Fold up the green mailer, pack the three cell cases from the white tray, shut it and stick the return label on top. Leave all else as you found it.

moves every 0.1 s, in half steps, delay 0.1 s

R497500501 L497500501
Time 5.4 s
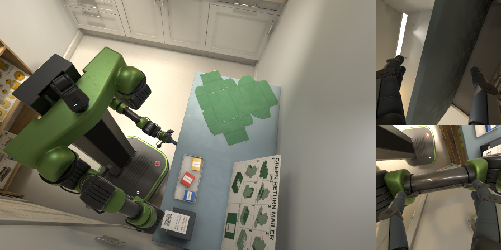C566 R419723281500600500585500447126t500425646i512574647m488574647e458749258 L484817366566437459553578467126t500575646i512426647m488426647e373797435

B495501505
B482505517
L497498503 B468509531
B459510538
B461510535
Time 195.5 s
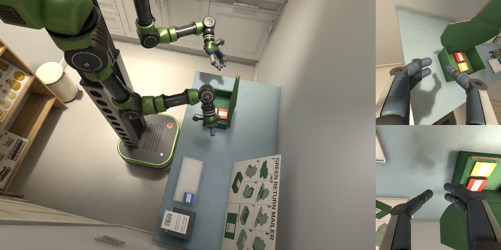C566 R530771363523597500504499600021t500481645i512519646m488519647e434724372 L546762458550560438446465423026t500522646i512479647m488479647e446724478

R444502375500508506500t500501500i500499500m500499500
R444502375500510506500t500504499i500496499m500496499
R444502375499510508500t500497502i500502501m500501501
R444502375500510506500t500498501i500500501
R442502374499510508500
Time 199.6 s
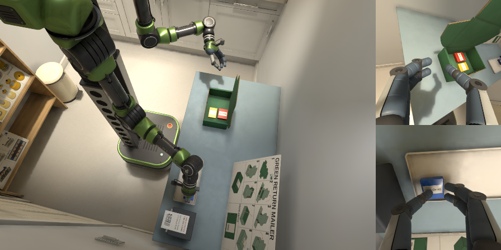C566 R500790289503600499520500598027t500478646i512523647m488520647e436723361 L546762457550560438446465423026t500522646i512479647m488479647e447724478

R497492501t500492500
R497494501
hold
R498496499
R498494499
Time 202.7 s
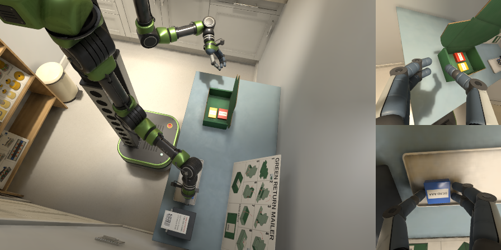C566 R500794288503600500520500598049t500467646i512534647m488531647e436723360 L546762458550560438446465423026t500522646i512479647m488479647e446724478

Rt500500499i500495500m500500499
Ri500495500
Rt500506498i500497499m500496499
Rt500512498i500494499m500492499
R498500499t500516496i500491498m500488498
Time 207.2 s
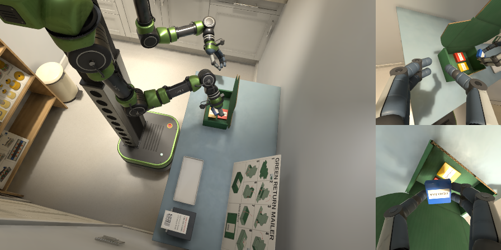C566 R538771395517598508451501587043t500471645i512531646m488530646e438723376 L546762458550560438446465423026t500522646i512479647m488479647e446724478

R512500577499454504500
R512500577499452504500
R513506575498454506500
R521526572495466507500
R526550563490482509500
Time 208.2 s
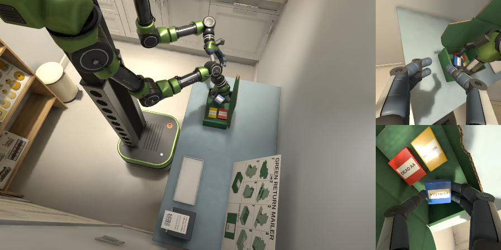C566 R545786417502600503423500563043t500471645i512531646m488530646e453718386 L546762458550560438446465423026t500522646i512479647m488479647e446724478

R500554500t500509499i500492499m500490498
R498534499t500503500i500497500m500497500
Rt500499500i500501500m500501500
Rt500498499i500503500m500502500
Ri500503500m500503500
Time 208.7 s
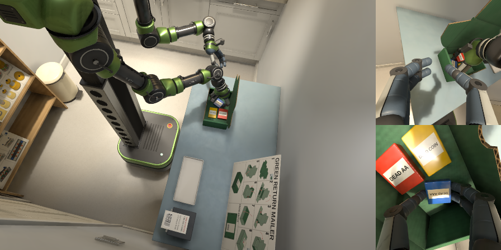C566 R545794417500600500423500563046t500469645i512532647m488531647e457716389 L546762458550560438446465423026t500522646i512479647m488479647e446724478

hold
R497494497t500499500i500500499m500501500
R497472497503500499500i500499500
R496444499503500497500
R490422498509500493500t500498500i500500501
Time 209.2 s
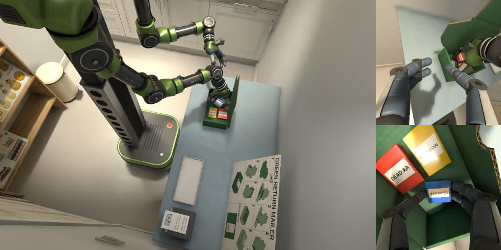C566 R545793417500600500423500563049t500467645i512533646m488533647e457716389 L546762458550560438446465423026t500522646i512479647m488479647e446724478

R484410498512500490500
R479404499516500487500t500498501i500501500
R479408499516500487500
R484432498512500490500
hold
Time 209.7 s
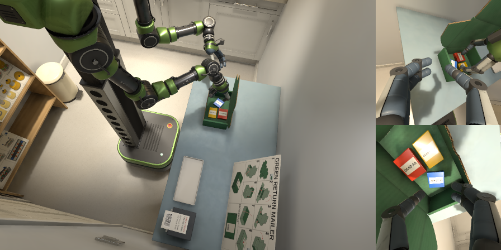C566 R543775417508599509423500563052t500465646i512534647m488533647e448720384 L546762458550560438446465423026t500522646i512479647m488479647e446724478

R494484498
hold
hold
hold
R499492508510512497500t500505500i500496500m500496500
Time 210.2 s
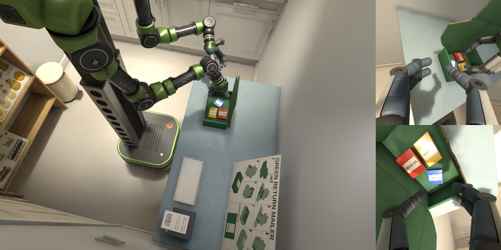C566 R542772417509599511423500563052t500465646i512534647m488533647e446721383 L546762458550560438446465423026t500522646i512479647m488479647e446724478

R501486515519524494500i500495500m500495500
R503480520527534491500t500505500i500495500m500495500
R505476521531538490500t500506500i500495500m500495500
R508474520532538488500t500506500i500495500m500495500
R508472518532538488500t500501500i500499500m500499500
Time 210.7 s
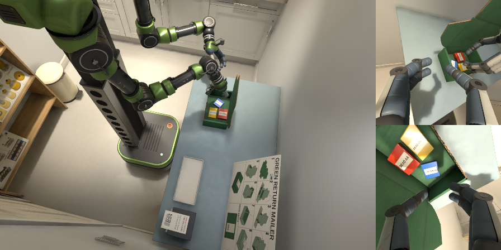C566 R543769421517596523435494576039t500472646i512528647m488527647e445721382 L546762458550560438446465423026t500522646i512479647m488479647e446724478

R507472515531538490500t500506498i500495499m500495499
R508470514531540490500t500501500i500498500m500498500
R508470512531540490500t500505498i500496499m500497499
R508468512531540490500t500508498i500494499m500494499
R509466510531540490500t500499500i500500501m500500501
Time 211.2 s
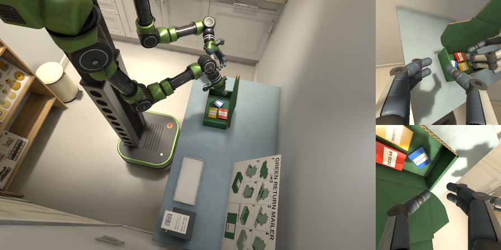C566 R545764424531588536456480588029t500477645i512524646m488523646e443722381 L546762458550560438446465423026t500522646i512479647m488479647e446724478

R511466506531540492500i500501501
R509466503529540491500m500503501
R508466501529540491500
R507464498529540491500t500499501i500501500
R508464496531540492500
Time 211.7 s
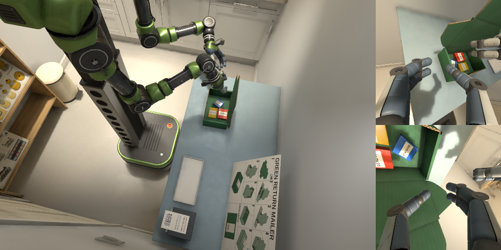C566 R548757425547578542479464591031t500475645i512523647m488524647e442722380 L546762458550560438446465423026t500522646i512479647m488479647e446724478

R509464493531540492500
R508464490531542492500
R507464488528542493500
R505466487528542493500
R504466484528542493500
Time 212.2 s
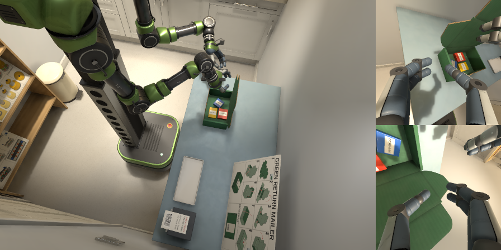C566 R551750424563566541502446584032t500475646i512524647m488524647e440722379 L546762458550560438446465423026t500522646i512479647m488479647e446724478

R502466482528542493500
R501466479528542493500
R499466478527542495500
R498468476527542495500
R496468475527542495500
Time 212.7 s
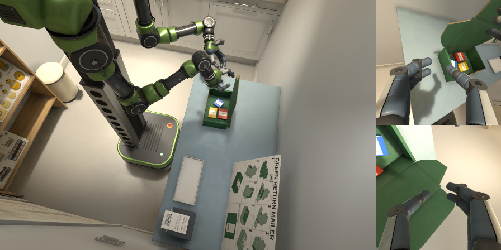C566 R552743420576556532522431569032t500475646i512524647m488524647e438723378 L546762458550560438446465423026t500522646i512479647m488479647e446724478

R495470473527542495500
R494470470527542495500
R492472469527544495500
R488474468527544497500
R486476467527544497500
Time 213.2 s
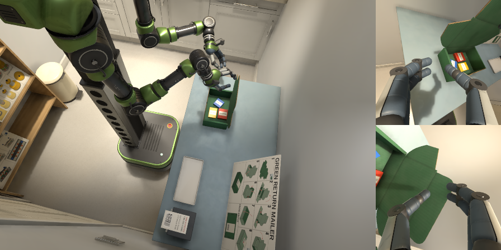C566 R551737415585549518537419546032t500475646i512524647m488524647e436723378 L546762458550560438446465423026t500522646i512479647m488479647e446724478

R485476465527544497500 L496502494t500499500i500502500m500501500
R483478464527544497500 L491524467497502497500t500496499i500505499m500504499
R482478463527544497500 L484550432494504493500t500498500i500503500m500503500
R478480462526544499500 L479572407491506490500t500495499i500504499m500504499
R475480463526544499500 L480580399489508490500t500500501i500500499m500501500
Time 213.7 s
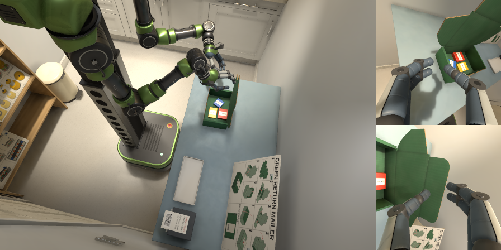C566 R549733408589546500545413518032t500475646i512524647m488524647e434723377 L545767452550558436444465425020t500519645i512482647m488481647e445724478

R473482462526544499500 L496574413483516494500t500501500i500499500
R477484464523542500500 L515564435477524498500t500501500
R504494472517530500500 L521554461480520501500
R532502478 L516546480
R536506488 L505532493495506502500
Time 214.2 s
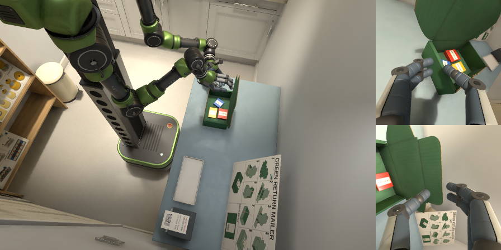C566 R546730400587547484546412492032t500475646i512524647m488524647e433724376 L546780437544548424436458436020t500519645i512482647m488482646e454724479

L499518497
R506500496
hold
hold
Lt500496500
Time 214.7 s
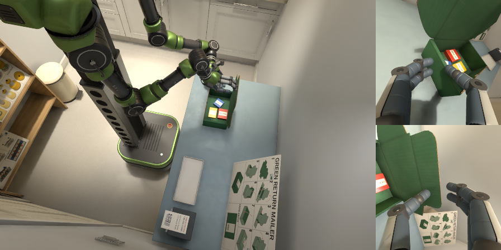C566 R550731399587547483546412491032t500475646i512524647m488524647e436723377 L547782437543546422435456438022t500521646i512482647m488482646e459724480

hold
Lt500495500
R507504498499500502500
R522510493500502506500 Lt500494499
R536518488503502510500
R546522485502502511500 Lt500494499
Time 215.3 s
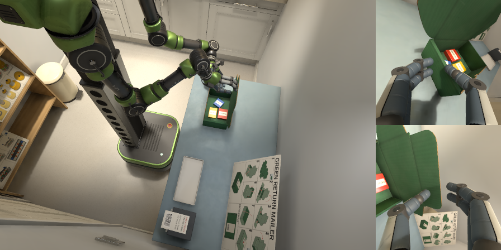C566 R551732399586548482547412491032t500475646i512524647m488524647e438723377 L546782437542546422435456438022t500521646i512482647m488482646e459724480

R543536486502500511500 Lt500494499
R529554491503500510500
R513556494500500504500t500506500i500494500m500495500 Lt500493499
R499540497500500496500 Lt500493498
R491518501499500491500t500506500m500495500
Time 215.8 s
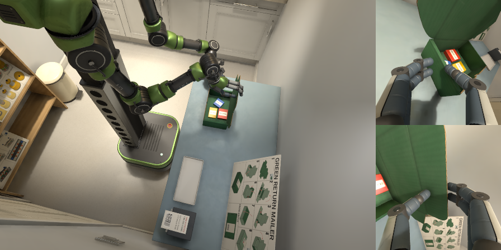C566 R558740397583554483553416489030t500476646i512523647m488523647e444722378 L546782437542546422435456439022t500521646i512482647m488482646e459724480

R487504501499500487500i500499500m500499500 Lt500492498
R485498501497500484500t500504498i500495498m500495498
R484498503496500482500t500510496i500490497m500490497
R482496502496500482500t500514494i500487496m500487496
R482496504496500482500m500490497 Lt500492498
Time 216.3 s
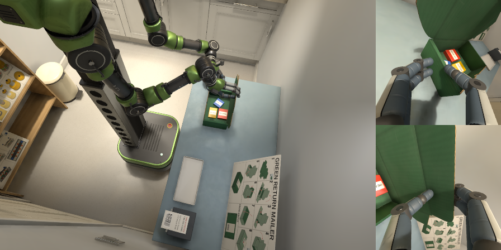C566 R556742397587547482546411491019t500482645i512518646m488518646e438723377 L546782437542546422435456438021t500520646i512482647m488482646e459724480

R480500503497500480500t500511496i500490497m500491497
R477504504496500477500
R475508504496500477500
R473512505494500476500 Lt500491498
R473516505494500475500t500509497
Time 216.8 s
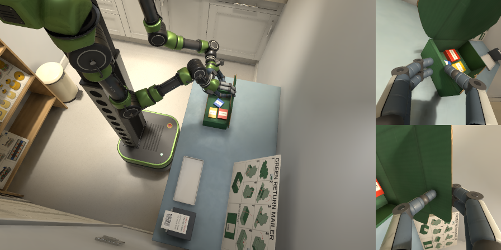C566 R552742398592535481534406493009t500487643i512513645m488513645e430724374 L546782437542546422435456438021t500520646i512482647m488482646e459724480

R475524504494500475500
R480530503495500473500
R484534503493500472500t500506498i500491497m500492497
R494542500493500468500i500490497m500490497
R508552496491500460500t500503500i500489496
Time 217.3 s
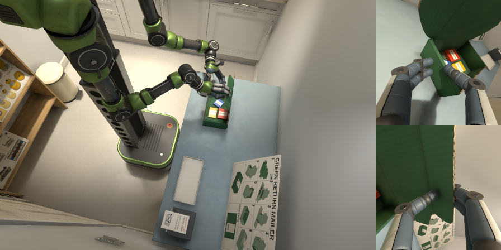C566 R548744399596518479517402496004t500493641i512513645m488513645e421724370 L546782437542546422435456438020t500519646i512482647m488482646e459724480

R522558493491498460500t500501501m500489497
R533554491492498463500i500489496
R540548491494498470500m500490496
R545548489494500475500m500489496
R549554488493500478500t500503499i500489496m500490496
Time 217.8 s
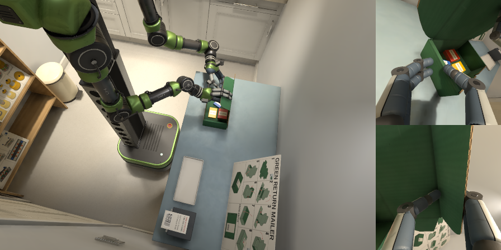C566 R551751398597491479491400501001t500496641i512514646m488514646e421724370 L546781437542546422435456438019t500518646i512482647m488482646e459724480

R561562486494500481500
R561564484496500488500m500484494 Lt500494498
R556560487t500501499
R529542491 Lt500494498
R494510500500500504500t500502499i500484495m500485495
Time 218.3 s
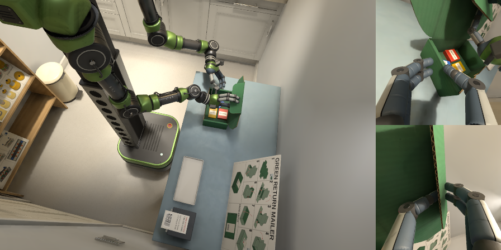C566 R562759396595477480477403505003t500498640i512518647m488518647e432724375 L546782437542546422435456438020t500519646i512482647m488482646e459724480

R462486505501500509500t500505498i500487496m500488496
R441472510502500511500t500506497i500488496
R435464510503500514500i500489496m500490497
R435462510504500518500t500507496m500490497
R436462511504500523500
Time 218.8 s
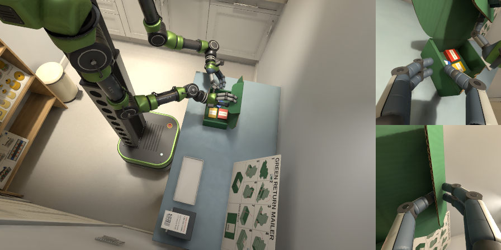C566 R557756397596481480482402504001t500496641i512514647m488514646e426724373 L546782437542546422435456438021t500520645i512482647m488482646e459724480

R438462511504500525500
R448468509504500523500t500503499i500495498m500496498
R466476505503500516500t500499500i500501500m500501500
R482486502502500511500t500498501i500503500m500503500 Lt500492498
R496490500502500507500t500496501i500504500m500504500
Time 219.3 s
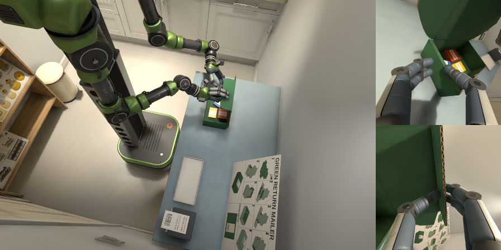C566 R546750400598496480496400501000t500497640i512513647m488513646e417724368 L546782437542546422435456438021t500520645i512482647m488482646e459724480

R500492500502500507500t500496501i500505500m500505500
R500492500502500507500t500492502i500504500m500505500
R500492500502500507500t500490503 Lt500491498
R500494500t500490503m500501500
R491494501500500504500t500492503
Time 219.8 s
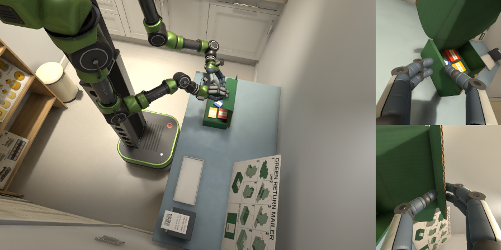C566 R545748399598501480501400500013t500489643i512519647m488519646e417724368 L546782437542546422435456438021t500520645i512482647m488482646e459724480

R470494506
R450496509t500497501
R436498513
R443498511
Lt500491497
